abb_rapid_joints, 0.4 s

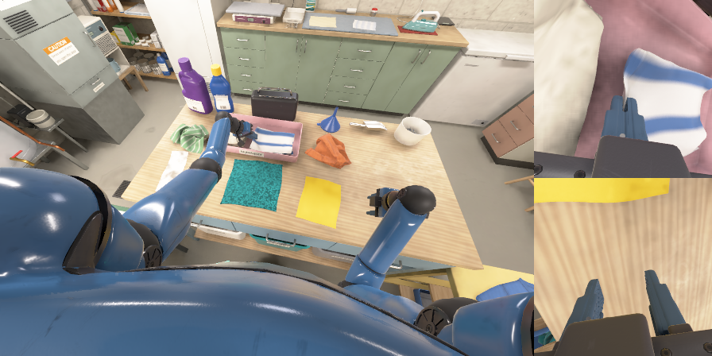R joints 19 2 132 7 -115 -106, 442 -317 106, 34 0 -94, 94 1 34, 48. L joints 11 46 40 36 -68 -11, 767 229 32, 43 -47 -77, 2 -85 53, 3. Torso joints 721. Base. Camera 98 15 733, 52 11 -85, 21 -98 0
T_ROB_R: MoveAbsJ [19.4,1.9,131.8,7.0,-114.8,-106.0], vmax, fine, tool0;
T_ROB_R: g_MoveTo 48.3;
T_ROB_L: MoveAbsJ [11.2,46.2,40.1,35.8,-67.5,-10.9], vmax, fine, tool0;
T_ROB_L: g_MoveTo 3.2;
Set_torso [721.5];
Set_base [0.0,0.0,0.0];

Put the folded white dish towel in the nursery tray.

T_ROB_L: MoveAbsJ [10.8,45.8,41.2,35.5,-67.9,-10.1], vmax, fine, tool0;
T_ROB_L: g_MoveTo 27.2;
Set_base [0.0,0.1,0.0];
